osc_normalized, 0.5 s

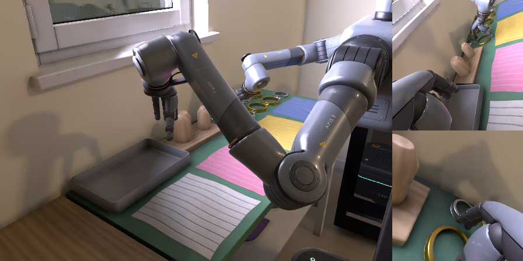R 535 -126 813, 1 -1 -100, 92 -38 2, 96, tips 17 -13 122, 29 106 123, 6 107 125, -13 40 67. L 447 392 1005, 0 -1 -100, -60 80 -1, 96, tips 17 13 122, 29 -106 123, 6 -107 125, -18 -107 121. Base. Camera -34 967 1344, 52 -74 -43, -83 -56 -3

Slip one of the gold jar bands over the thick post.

[0.002, -0.001, -0.066, 0.000, 0.000, 0.000, -1.00, 0.000, 0.000, 0.000, 0.000, 0.000, 0.000, 0.000, 0.000, 0.000, 0.000, 0.000, 0.000, 0.000, 0.000, 0.000, 0.000, 0.000, 0.000, -1.00, 0.000, 0.000, 0.000, 0.000, 0.000, 0.000, 0.000, 0.000, 0.000, 0.000, 0.000, 0.000, 0.000, 0.000, 0.000]
